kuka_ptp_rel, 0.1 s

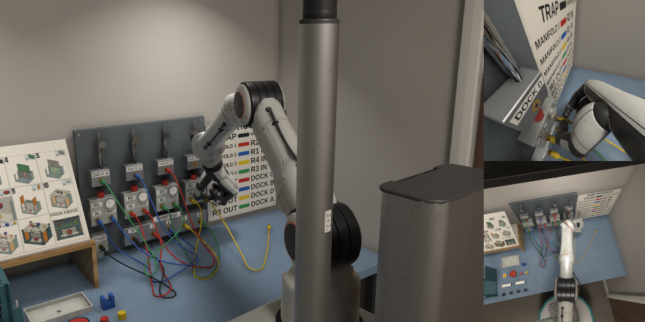R joints 17 47 73 157 -38 -57, 838 -275 131, 52 19 -83, -5 -97 -26, 0, tips 25 52 154, 26 79 157, 9 64 89, -14 61 79, -31 60 72. Torso joints 579. Base. Camera -507 652 689, 75 -61 -25, -63 -77 -1

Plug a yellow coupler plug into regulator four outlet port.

SET_thumb({thumb_x 0.4, thumb_y 1.0, thumb_z -1.0})
SET_index({index_x 0.4, index_y -1.0, index_z -1.0})
